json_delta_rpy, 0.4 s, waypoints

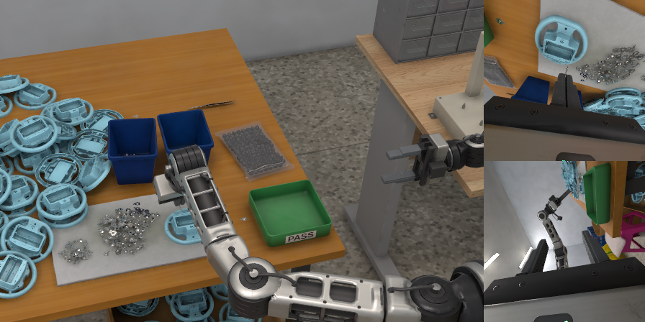R 490 73 134, 0 100 0, 0 0 -100, 60. L 550 532 97, 45 -1 -89, -5 100 -4, 1. Camera -650 806 1304, 71 -24 -66, -30 -95 3

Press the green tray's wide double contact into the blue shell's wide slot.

{"right": {"position": {"x": 0.0, "y": 0.0, "z": -0.1}}, "left": {"position": {"x": 1.9, "y": 9.0, "z": -33.3}, "rotation": {"roll": 2.8, "pitch": -2.7, "yaw": -2.5}}}
